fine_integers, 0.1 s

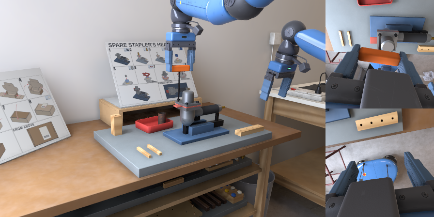R 489 -165 203, 20 -1 -98, -3 -100 0, 94. L 699 106 291, 0 0 -100, -18 -98 0, 75. Base. Camera -100 740 419, 79 -56 -27, -57 -82 2
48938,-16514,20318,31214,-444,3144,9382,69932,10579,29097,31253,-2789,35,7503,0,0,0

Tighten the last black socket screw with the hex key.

48985,-16508,20298,31215,-444,3132,9382,69872,10637,28863,29778,-9876,16,6589,-15,0,0
